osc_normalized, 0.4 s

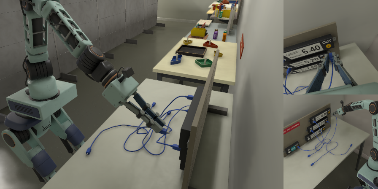R 694 -199 275, 80 -2 -60, -3 -100 0, 14. Base. Camera 845 -712 666, -32 82 -48, 93 38 2

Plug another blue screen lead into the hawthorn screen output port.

[0.106, 0.000, -0.019, -0.002, -0.017, 0.026, 0.89, 0.000, 0.000, 0.000]
